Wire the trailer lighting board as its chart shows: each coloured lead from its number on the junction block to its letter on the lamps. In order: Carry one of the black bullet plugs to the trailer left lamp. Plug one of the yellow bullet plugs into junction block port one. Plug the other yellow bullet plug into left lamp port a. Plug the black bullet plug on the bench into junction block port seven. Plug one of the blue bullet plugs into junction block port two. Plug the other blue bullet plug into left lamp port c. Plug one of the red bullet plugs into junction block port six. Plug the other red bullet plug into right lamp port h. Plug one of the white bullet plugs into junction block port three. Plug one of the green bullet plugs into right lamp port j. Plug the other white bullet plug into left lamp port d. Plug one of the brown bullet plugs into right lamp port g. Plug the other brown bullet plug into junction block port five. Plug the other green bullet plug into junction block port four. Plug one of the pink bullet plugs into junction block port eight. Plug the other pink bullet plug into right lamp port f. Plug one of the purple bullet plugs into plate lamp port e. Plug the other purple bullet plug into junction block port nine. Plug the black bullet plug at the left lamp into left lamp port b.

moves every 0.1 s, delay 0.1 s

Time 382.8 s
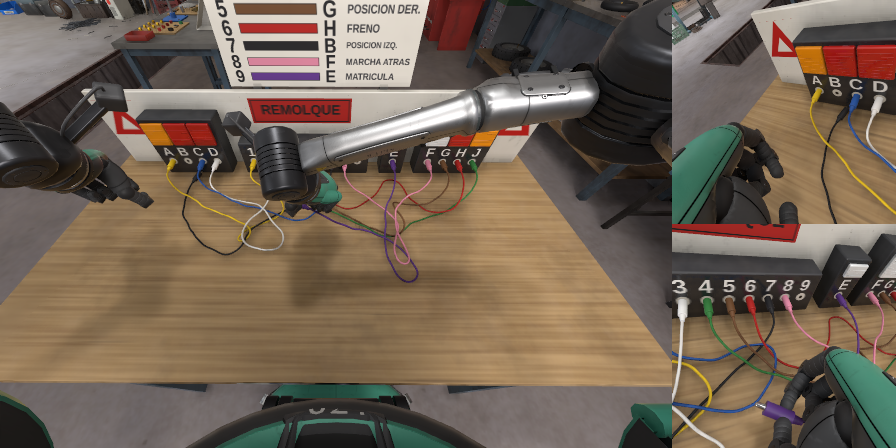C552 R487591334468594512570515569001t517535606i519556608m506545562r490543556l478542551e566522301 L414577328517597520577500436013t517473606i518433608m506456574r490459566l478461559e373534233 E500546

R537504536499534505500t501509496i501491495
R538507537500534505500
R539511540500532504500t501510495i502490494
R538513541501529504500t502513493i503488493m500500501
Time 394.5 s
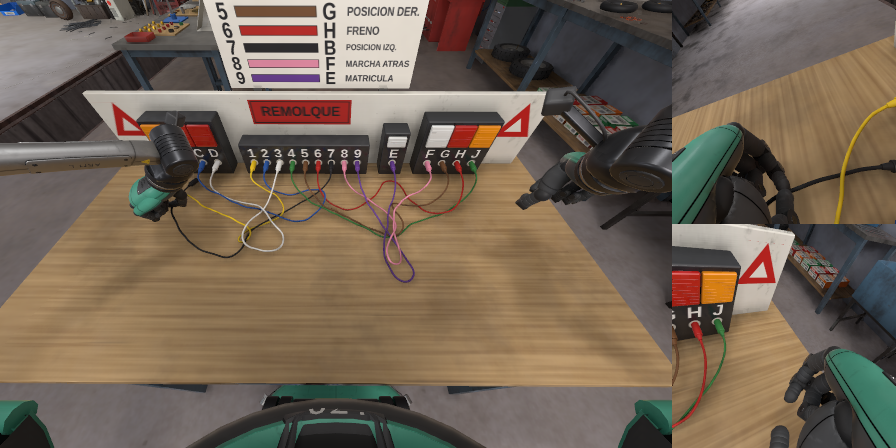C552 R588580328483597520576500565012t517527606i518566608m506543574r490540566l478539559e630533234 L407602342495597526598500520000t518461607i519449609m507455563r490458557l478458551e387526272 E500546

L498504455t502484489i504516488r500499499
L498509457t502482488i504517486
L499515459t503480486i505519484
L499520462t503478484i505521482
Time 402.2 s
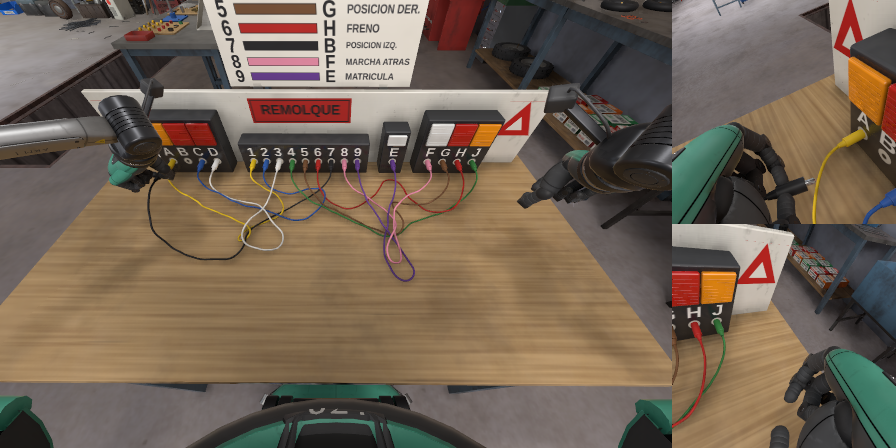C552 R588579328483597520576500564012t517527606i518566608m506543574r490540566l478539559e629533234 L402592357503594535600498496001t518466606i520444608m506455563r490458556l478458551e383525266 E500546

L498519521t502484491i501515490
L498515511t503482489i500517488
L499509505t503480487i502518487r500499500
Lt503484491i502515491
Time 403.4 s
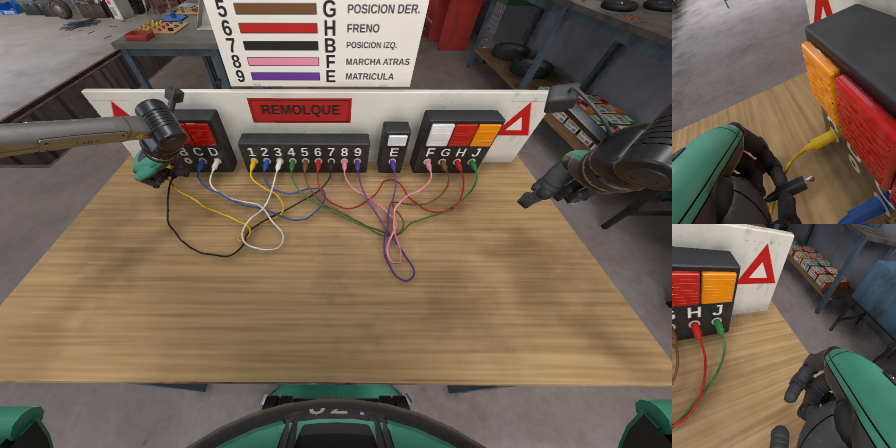C552 R588579328483597520576500564012t517527606i518566608m506543574r490540566l478539559e630533234 L401601367503595530600497500001t519465606i518444608m506455562r490456555l478458551e391528278 E500546

L499506510492500500500
L499504508494500500500
L499501505
L500500502
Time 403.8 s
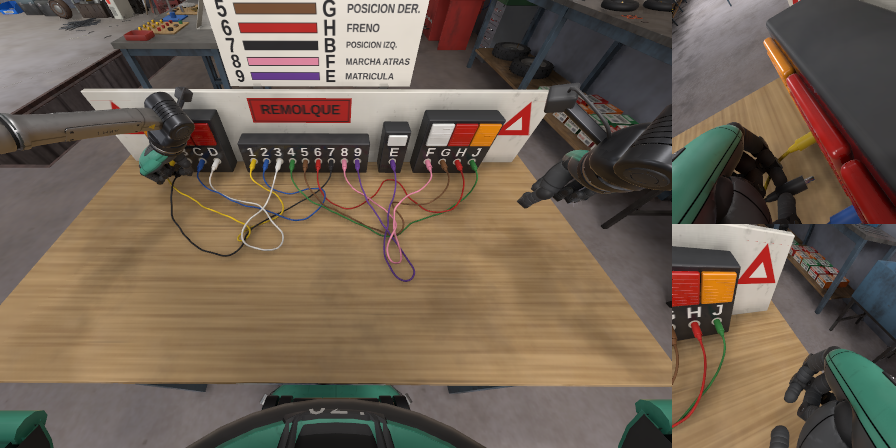C552 R588579328483597520576500564012t517527606i518566608m506543574r490540566l478539559e630533234 L401603371503598520600497500001t519465606i518444608m506455562r490456555l478458551e397529283 E500546

hold
hold
L500500505501500500500
L500500510
L500500512501501500500
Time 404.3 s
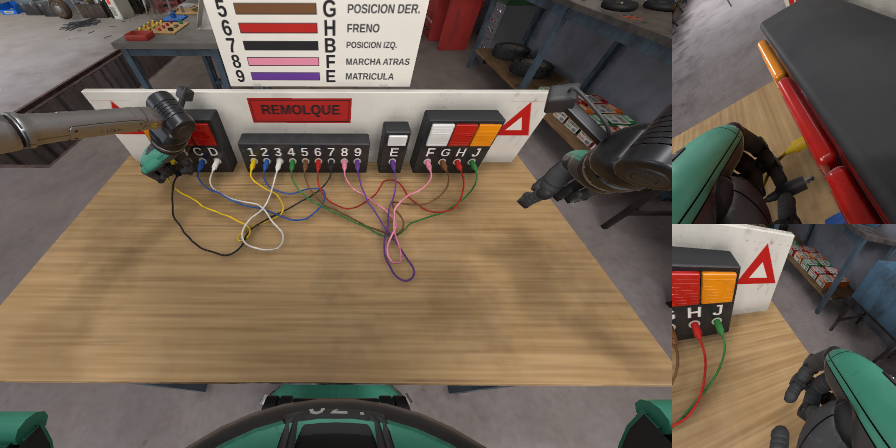C552 R588579328483597520576500564012t517527606i518566608m506543574r490540566l478539559e630533234 L401603373503598521600497500001t519465606i518444608m506455562r490456555l478458551e399530285 E500546

L500499510
L500499507
L500500505
L500500505
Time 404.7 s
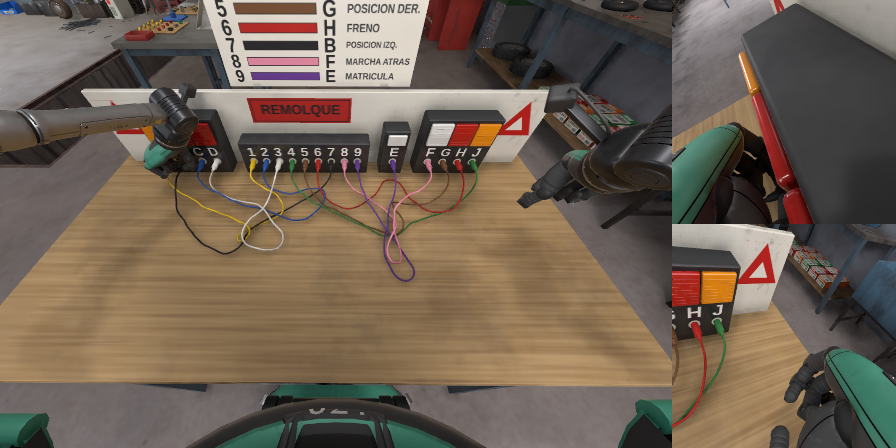C552 R588579328483597520576500564012t517527606i518566608m506543574r490540566l478539559e630533234 L401603376503598521600497499001t519465606i518444608m506455562r490456555l478458551e401531287 E500546

L500500505
L500499507
L500499507
Lt501490494i502510494r500500501l500501500
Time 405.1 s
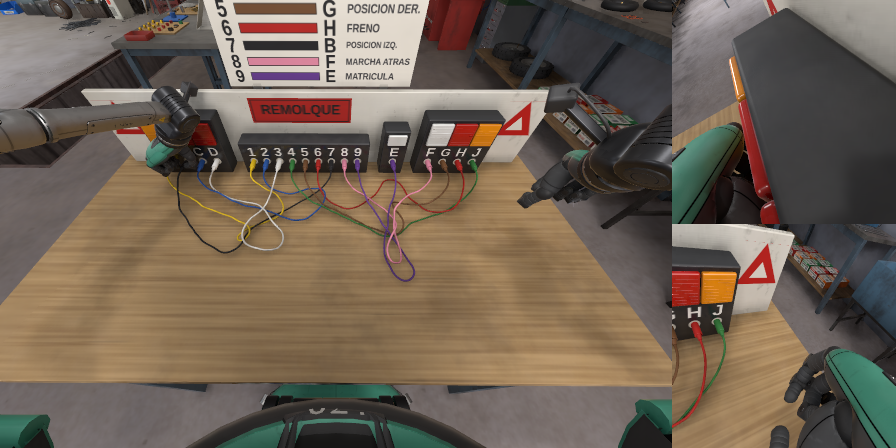C552 R588579328483597520576500564012t517527606i518566608m506543574r490540566l478539559e630533234 L401603378503598521600497499001t518465606i519444608m506455562r490456555l478458551e403531288 E500546

Lt502487493i503512492
Lt502485492i503514491
Lt503483491i504516490
Lt503481489i504517488
L500500502t503480487i504519486
L500500500
L500500499t502489494i502511494
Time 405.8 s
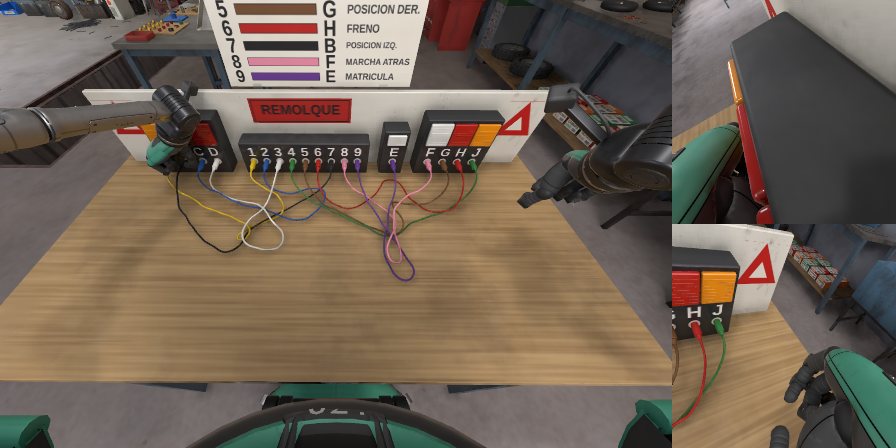C552 R588579328483597520576500564012t517527606i518566608m506543574r490540566l478539559e630533234 L401603379503598522600497499000t517465606i519444608m506455562r490457556l478458551e403531289 E500546

Lt499500500i500501500
L501500498501500500500t500501500i500499500
L501502496502500501500t500502500i500499500
L500503493502500501500t500500499i500501499
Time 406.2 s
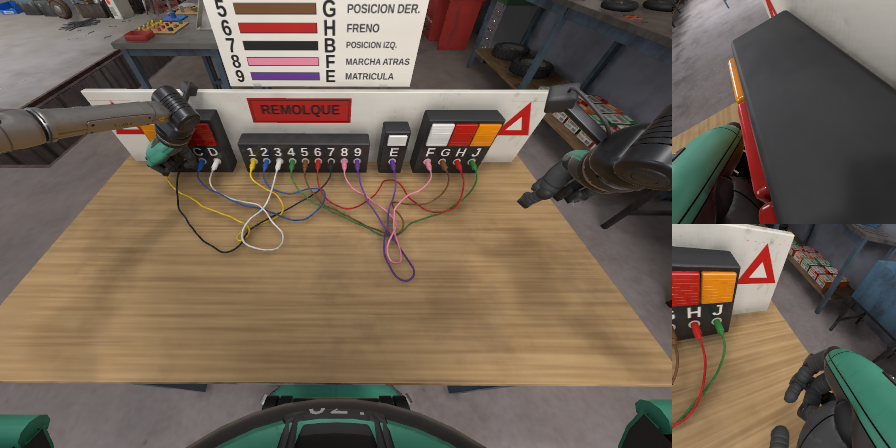C552 R588579328483597520576500564012t517527606i518566608m506543574r490540566l478539559e630533234 L401603378503597522600497499002t518466606i518442609m506455562r490457556l478458551e402531288 E500546

L500504491503500501500t499501499i500500499
L500503493t499502500i500499499
hold
hold
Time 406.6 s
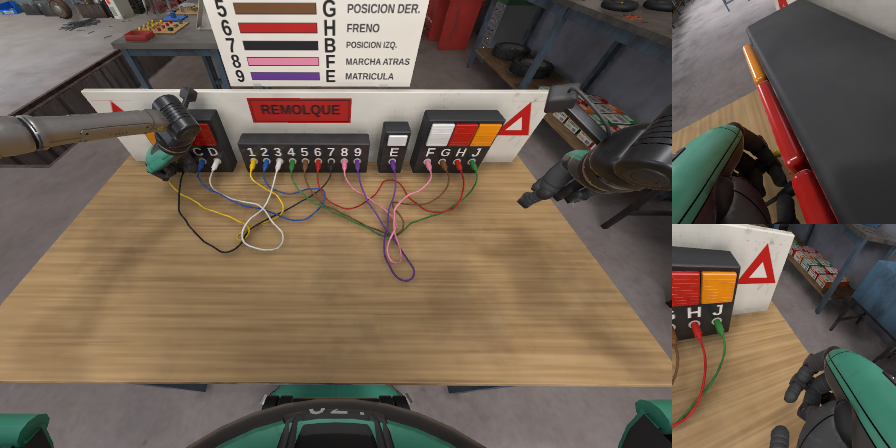C552 R588579328483597520576500565012t517527606i518566608m506543574r490540566l478539559e630533234 L401604375502597526600498499004t517467605i518442607m506455562r490457556l478458551e399531286 E500546

hold
Lt500496501i500504501m500501512r500503510l501503509
hold
Li501505500
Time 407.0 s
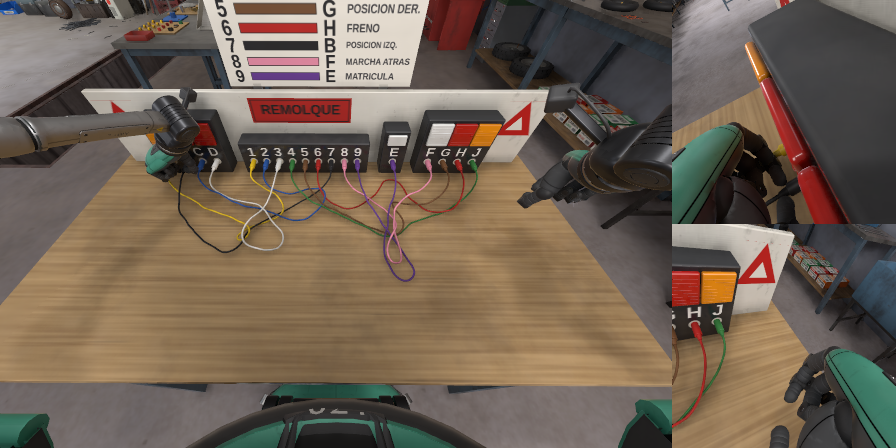C552 R588579328483597520576500564012t517527606i518566608m506543574r490540566l478539559e630533234 L401604375502597526600498499002t517467606i518443608m507457568r490459561l478461555e399531286 E500546

Lt500497500
Lt501498498i501504498
Lt501493495i501508495m500500497r500500497l501499498
Lt502492494i502510493
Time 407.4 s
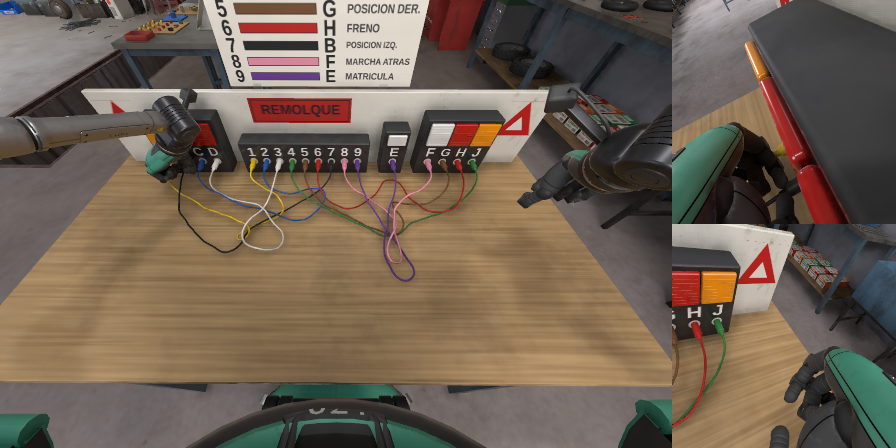C552 R588579328483597520576500564012t517527606i518566608m506543574r490540566l478539559e630533234 L401605375502597526600498499000t517465606i519445608m507456574r490459565l478461559e399531286 E500546

Lt502490495i502510494m500500497l501499497
Li502511494m500500497r500500497l501500497
Lt501489495i501513492m500500497
L501498502t501487493i501515490m500500497r500500497l500500498
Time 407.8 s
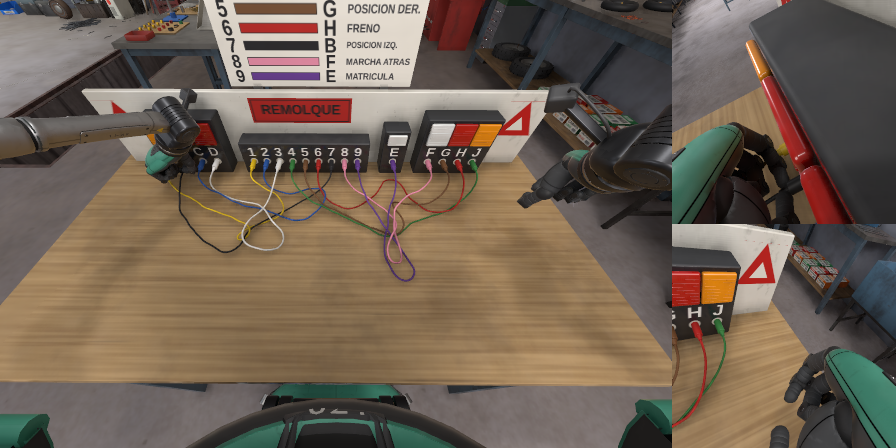C552 R588579328483597520576500565012t517527606i518566608m506543574r490540566l478539559e630533234 L401605375502597526600498499000t518463605i520445609m507456570r490459562l479461556e399531286 E500546

L501497502m500500497r500500497l500500498
L500497504t502490495i503512492m500500497l500500498
L500497507t502488494i503514491m500500497r500499497l500499498
L501498508t503486492i504516489m500500497l500499498
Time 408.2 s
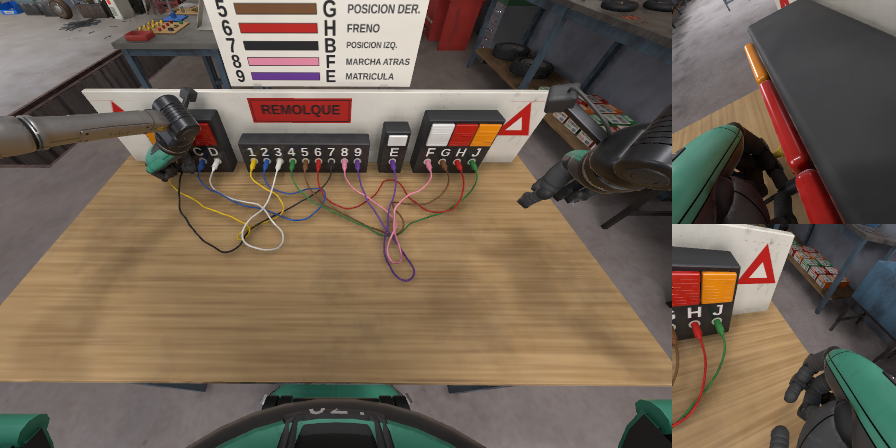C552 R588579328483597520576500564012t517527606i518566608m506543574r490540566l478539559e630533234 L401604376502597525600498499000t516463605i519446608m507456566r490460559l479460553e400531287 E500546

L503498509t504484491i504518488r500499498
L503499508t505482489i505520486m500499498r500499499l500499499
L502500508t505480487i505521483r500499499l500499499
L500500506t505479487
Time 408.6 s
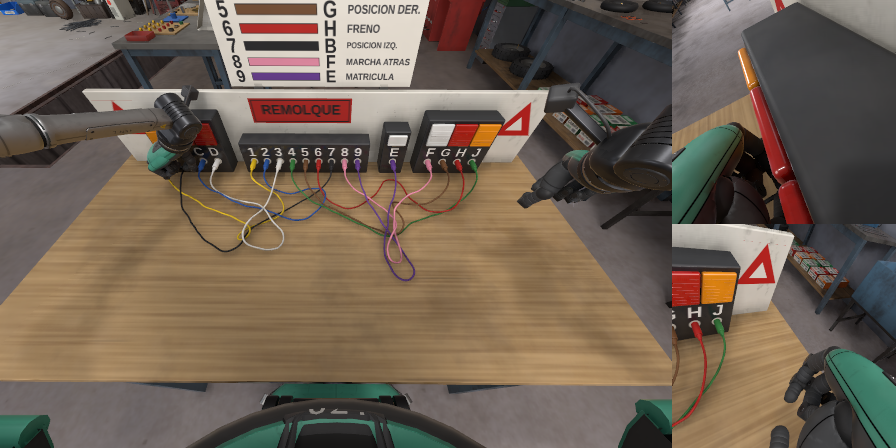C552 R588579328483597520576500564012t517527606i518566608m506543574r490540566l478539559e630533234 L401604377502597525600498500000t516462605i519446609m507455563r490458557l478459552e401531288 E500546

L499499506i505521483r500499499
L499498506
L501498506
hold
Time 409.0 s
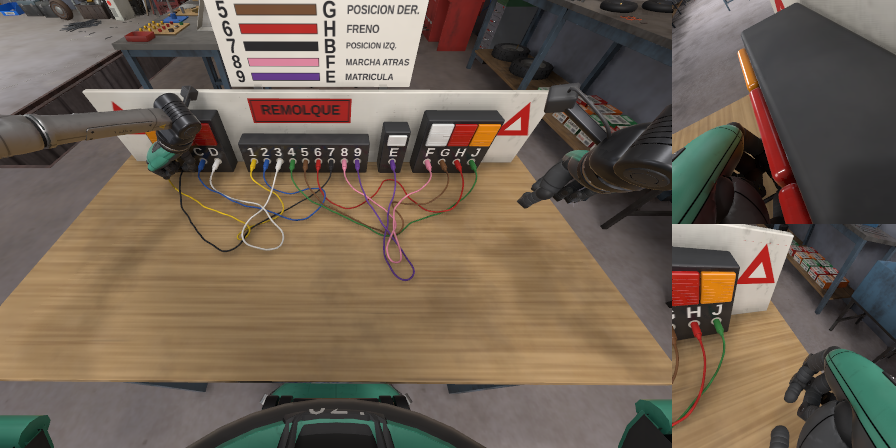C552 R588579328483597520576500565012t517527606i518566608m506543574r490540566l478539559e630533235 L401604377502597525600498500000t515462605i519446609m507455563r490457556l478459551e401531288 E500546

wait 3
L502499503
L502499500t505480487
L501499499t504485491i504516488m500500502r500501502l500501501
Lt502496497i501504495m500500504r500502506l501502506
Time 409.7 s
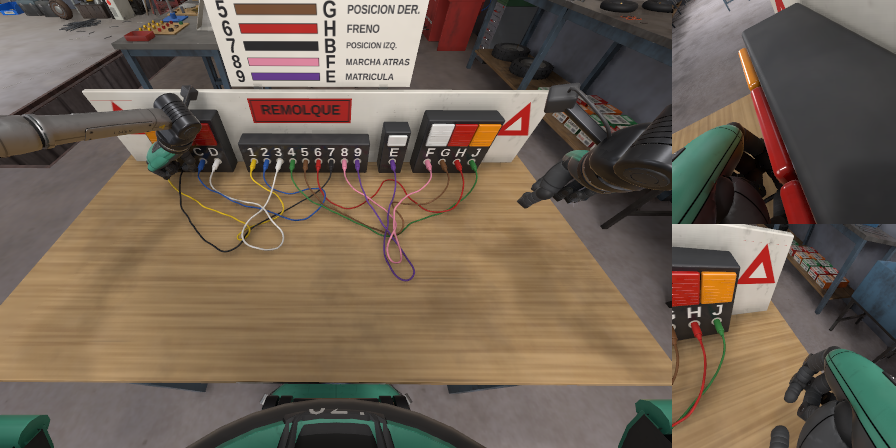C552 R588579328483597520576500565012t517527606i518566608m506543574r490540566l478539559e630533234 L401604377502597526600498499000t516462605i519446609m507455563r490457556l478459551e401531287 E500546

Lt501504501i499495499m500501509l501502505
Lt501505501i499493499m500501506
Lt501505502i499494500r500500502l500500502
Lt501503501m499500502r500500502
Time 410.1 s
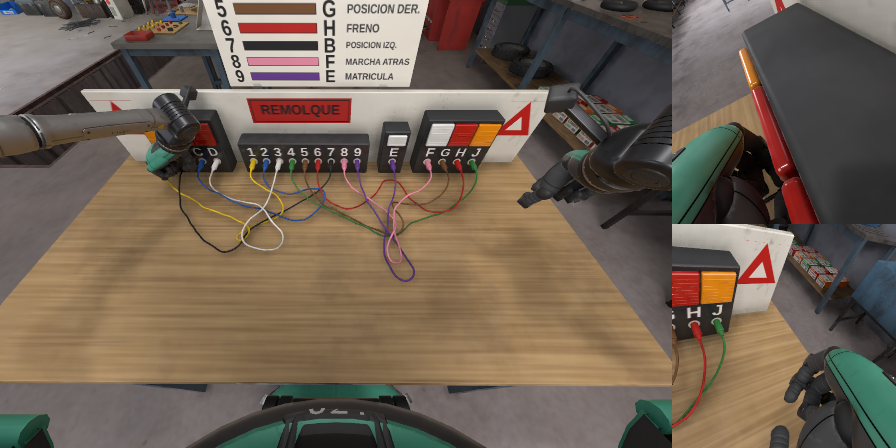C552 R588579328483597520576500564012t517527606i518566608m506543574r490540566l478539559e630533234 L401604377502597526600498499000t517464606i518442608m507456570r490459562l479461556e400531287 E500546

Li500499500l500500502
Lt500499500m500500502r500500502
L500499499i500501500m500500502r500500502l500500502
L500496498m500500502
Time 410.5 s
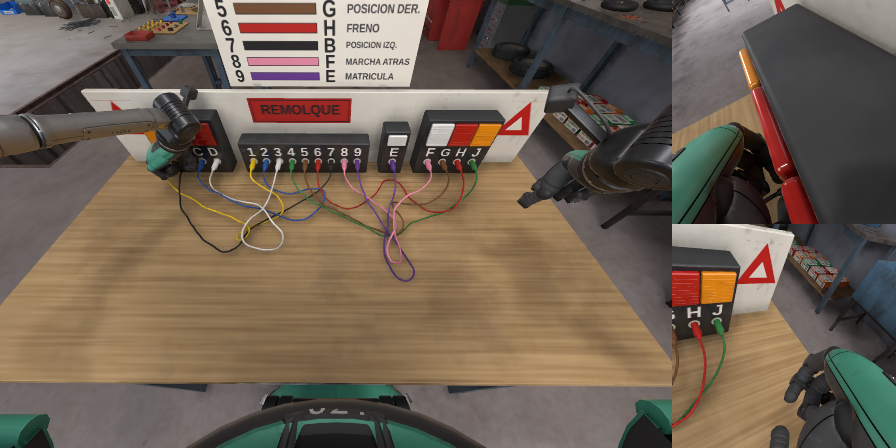C552 R588579328483597520576500564012t517527606i518566608m506543574r490540566l478539559e630533234 L401604377502597526600498499004t518467607i518439608m506456572r490459564l478461558e400531287 E500546

L500490495r500500502
L500484492e493488494
L500480486500502500500
L502477479500504500500t500504500i500497500
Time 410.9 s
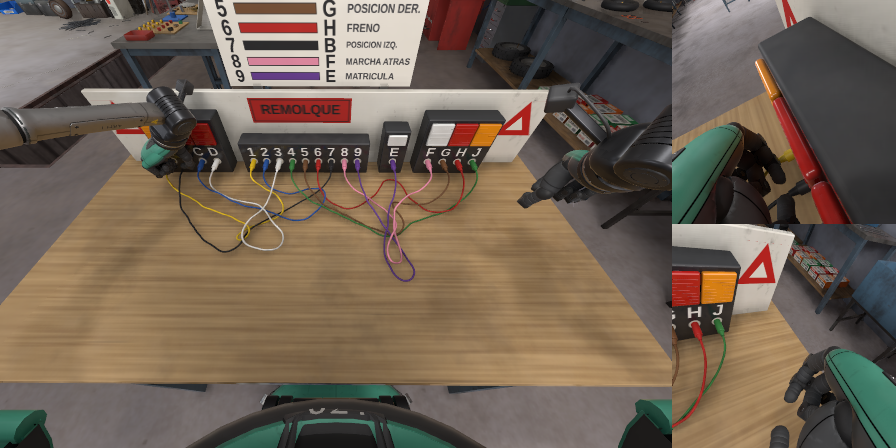C552 R588579328483597520576500565012t517527606i518566608m506543574r490540566l478539559e630533234 L401598373502597526600498498003t517466607i518440608m506457574r490459566l478461559e397527284 E500546

L505474466500511500500t500507501i499494500
L509470454500518500500
L512471446500524500500t500504500
L515474443499527500500
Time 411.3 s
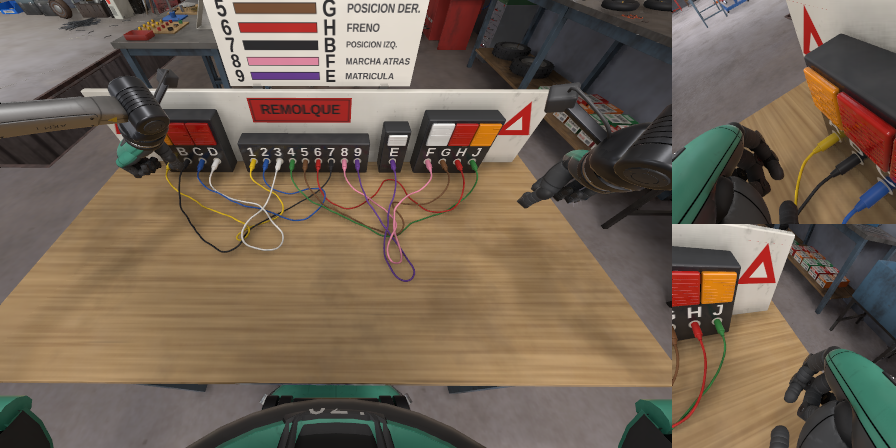C552 R588579328483597520576500565012t517527606i518566608m506543574r490540566l478539559e630533234 L404589360506596526598499481012t517472607i517434608m506456574r490459566l478461559e387523272 E500546

L517478442499529500500
L518480444499528500500
L516484452499523500500
L513488463499517500500
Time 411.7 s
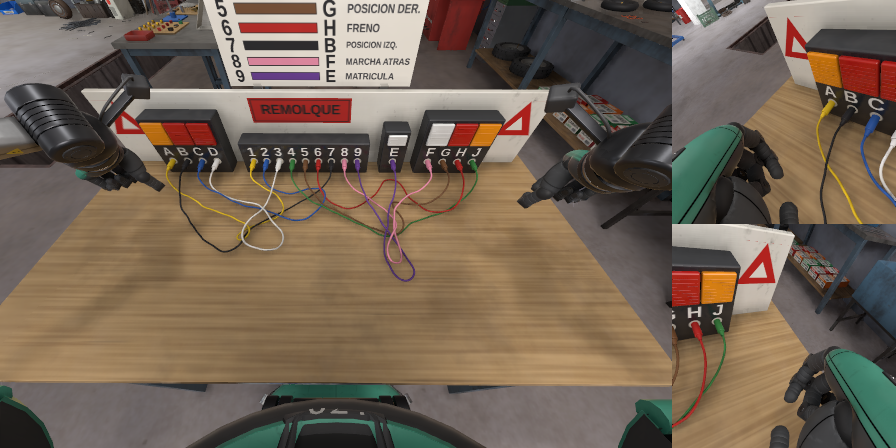C552 R588579328483597520576500565012t517527606i518566608m506543574r490540566l478539559e630533234 L411580337514597522584500446013t517473607i517434608m506456574r490459566l478461559e375528247 E500546

L509493475499510499500
L505496484500505499500
L502498493
hold
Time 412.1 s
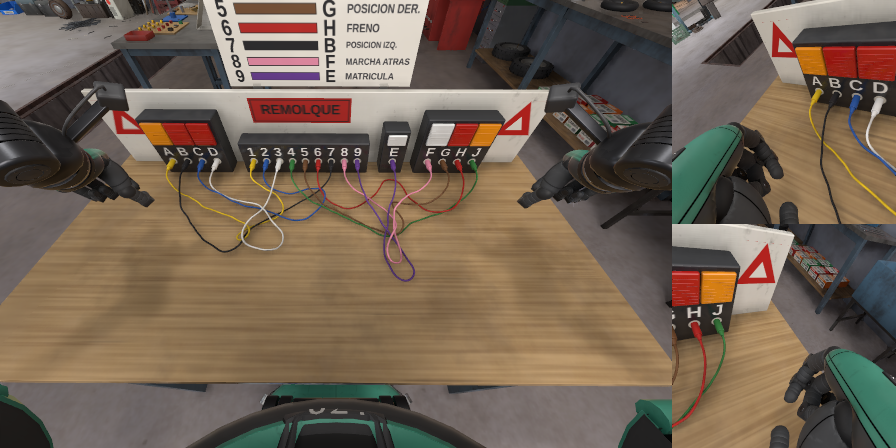C552 R588579328483597520576500564012t517527606i518566608m506543574r490540566l478539559e630533234 L414577328517596521577500436013t517473607i517434608m506456574r490459566l478461559e373533234 E500546

L500500500499500500500
hold
hold
hold
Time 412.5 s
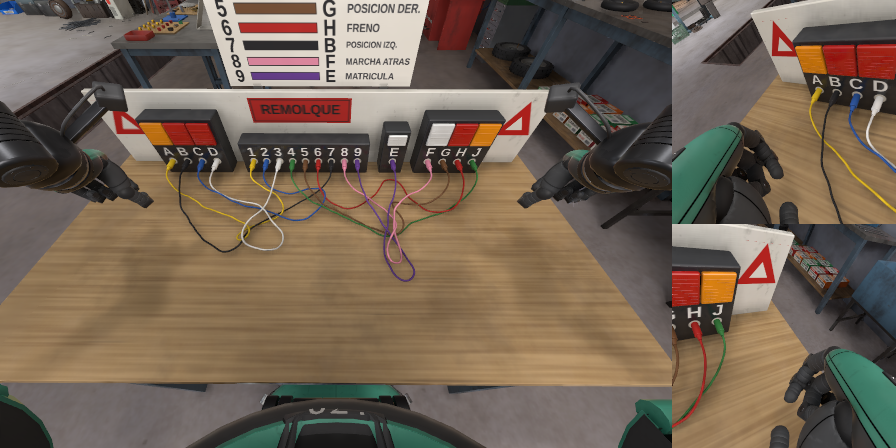C552 R588579328483597520576500564012t517527606i518566608m506543574r490540566l478539559e630533234 L414577327517597520577500436013t517473607i517434608m506456574r490459566l478461559e373533233 E500546

hold
hold
hold
hold
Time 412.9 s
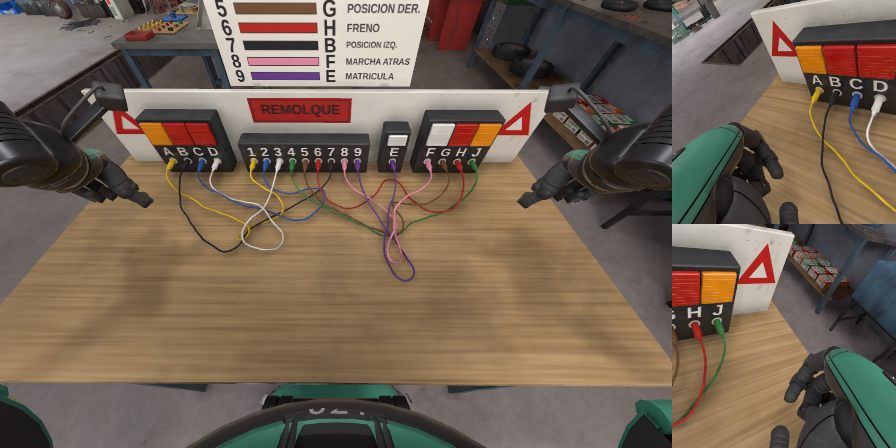C552 R588579328483597520576500565012t517527606i518566608m506543574r490540566l478539559e630533234 L414577327517597520577500436013t517473607i517434608m506456574r490459566l478461559e373533234 E500546

hold
hold
